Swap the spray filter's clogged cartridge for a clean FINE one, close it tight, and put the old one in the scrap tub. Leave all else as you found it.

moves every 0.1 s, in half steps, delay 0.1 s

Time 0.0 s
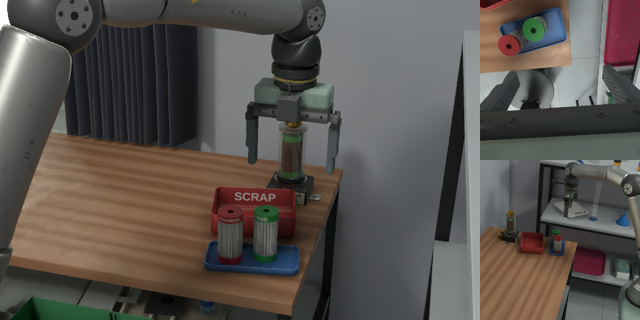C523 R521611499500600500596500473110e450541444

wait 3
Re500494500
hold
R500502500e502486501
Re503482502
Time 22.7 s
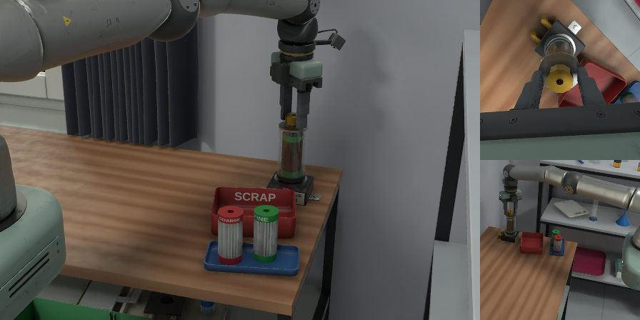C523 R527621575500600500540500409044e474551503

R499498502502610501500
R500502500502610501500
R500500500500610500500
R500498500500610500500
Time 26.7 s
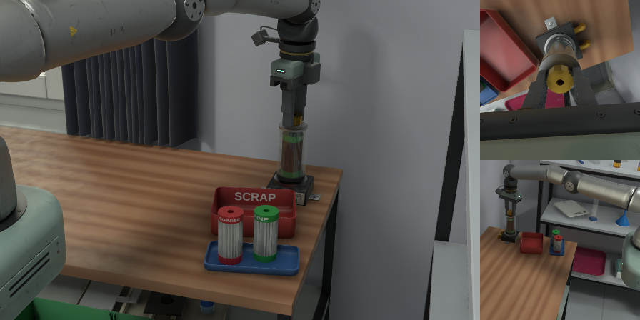C523 R527621575500600500545500589032e475550502

R501492498500390500500
R500492500500390500500
R500492500500398500500
R500492500500436500500
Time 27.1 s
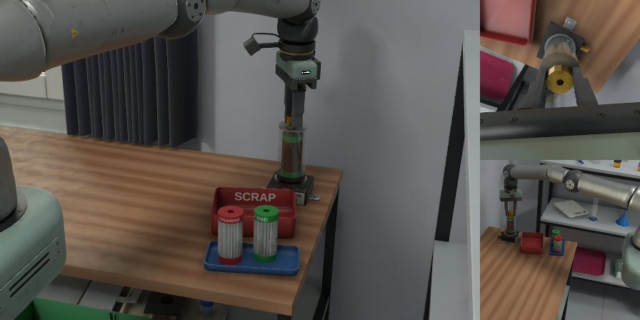C523 R527621575500600500466500594032e476549502

R500492500500476500500
hold
hold
R500496500500502500512
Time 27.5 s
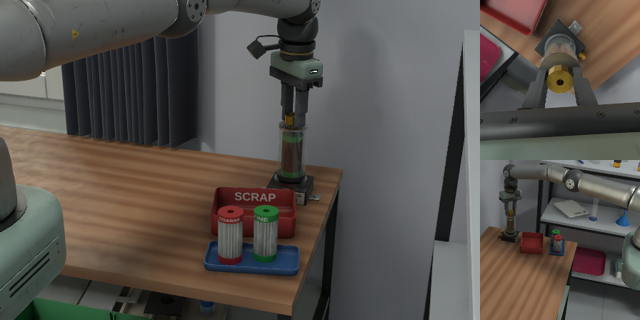C523 R527621575500600500448500585032e476549502

R500500500500508500500
R500500500500548500500
R500504500500590500500
R500502500500606500500
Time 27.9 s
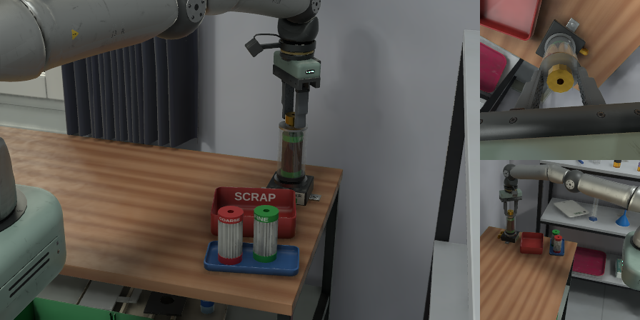C523 R527621575500600500471500596044e476550502

R498500499500610500500
R500500500500610500500
R499500502500610500500
R498502499499610502500
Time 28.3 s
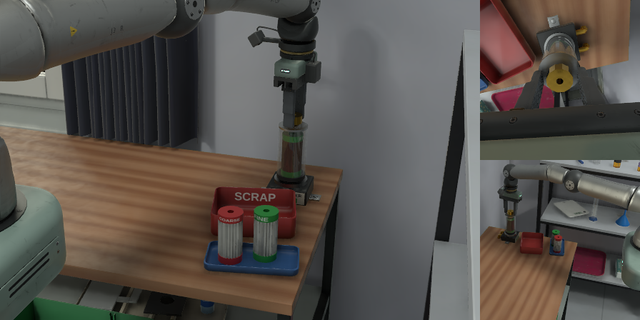C523 R527621575500600500541500591044e475549502

R500500500500610500500
R501500498500610500500
R498500499500610500500
R500500500500610500500
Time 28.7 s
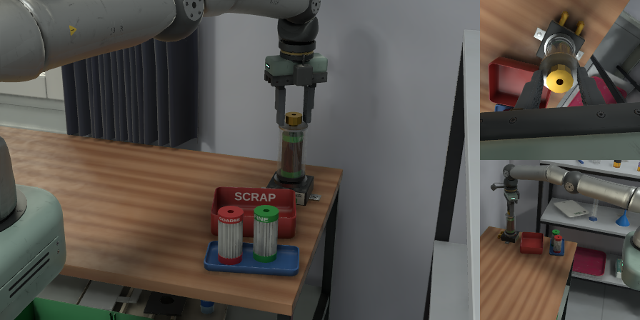C523 R527621575500600500598500520044e475551502

R500500500500610500500
R500500500500610500500
R500500500500610500500
R500500500500610500500
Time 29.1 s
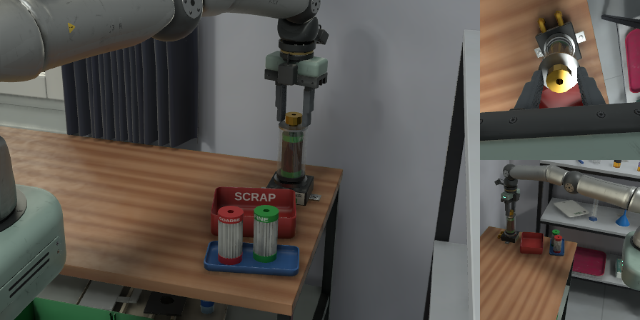C523 R527621575500600500581500441044e475550503

R500502500500610500500
R499500502502610501500
R500500500500610500500
R500498500500610500500
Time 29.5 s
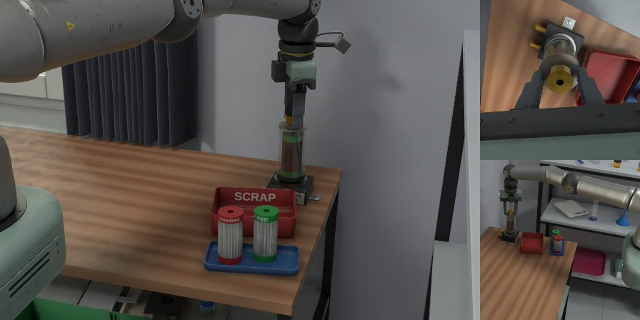C523 R527621575500600500510500400044e475551503

R500502500500610500500
R500500500500610500500
R500500500500610500500
R502498501501610498500
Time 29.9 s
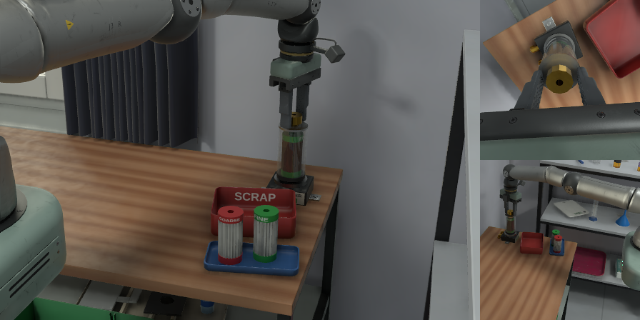C523 R527621575500600500441500419044e474552503

R500500500500610500500
R500500500500610500500
R500502500500602500500
R500498500500564500500
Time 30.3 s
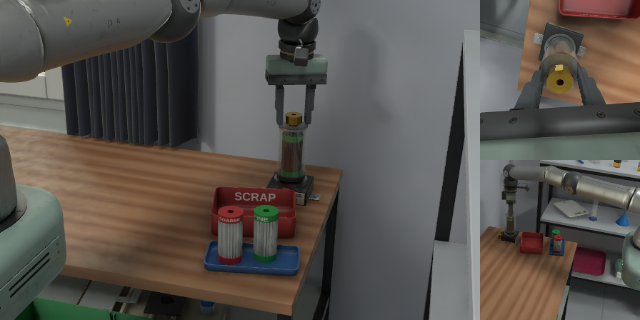C523 R527621575500600500400500499044e474551503

R500500500500522500500
R500500500500504500500
R500500500
hold
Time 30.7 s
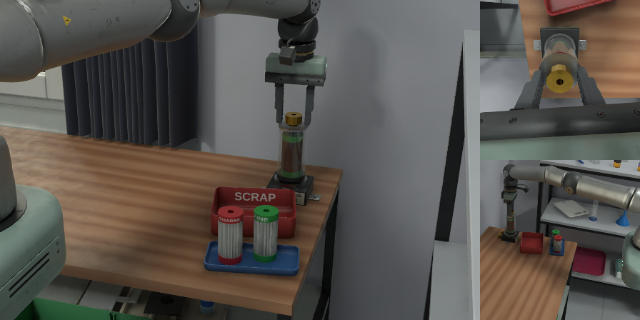C523 R527621575500600500402500519044e474551503

hold
R500500500500500500460
R500500500500500500460
R500500500500500500465
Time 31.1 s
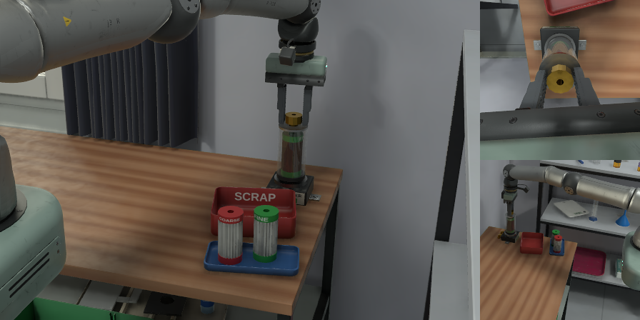C523 R527621575500600500402500519032e474551503

hold
R500500500500492500500
R500500500500452500500
R500498500500412500500
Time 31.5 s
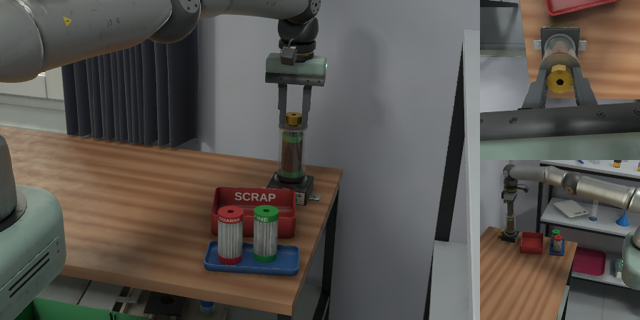C523 R527621575500600500401500512032e474551503

R500498500500394500500
R500498500500390500500
R500498500500390500500
R500498500500390500500
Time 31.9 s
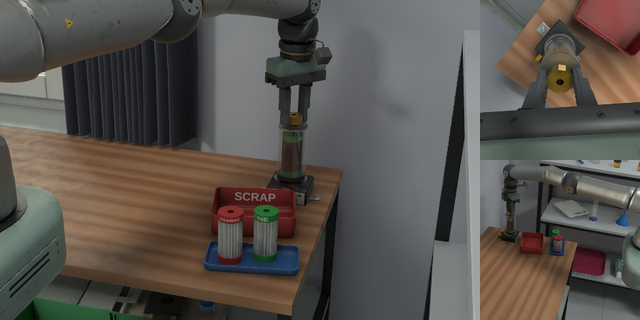C523 R527621575500600500416500446032e474551503

R500498500500390500500
R500498500500390500500
R500496500500390500500
R500496500500390500500
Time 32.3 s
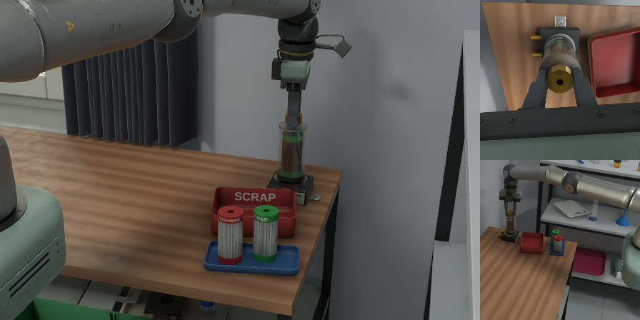C523 R527621575500600500494500400032e475551503

R500496500500388500500
R500496500500388500500
R500496500500390500500
R500496500500390500500
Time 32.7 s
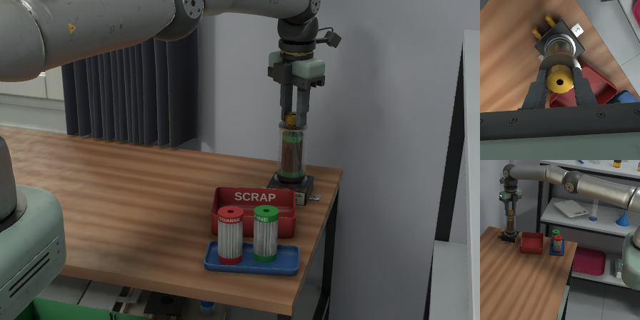C523 R527621575500600500571500429032e475550502

R500494500500390500500
R500494500500390500500
R500494500500390500500
R500494500500390500500
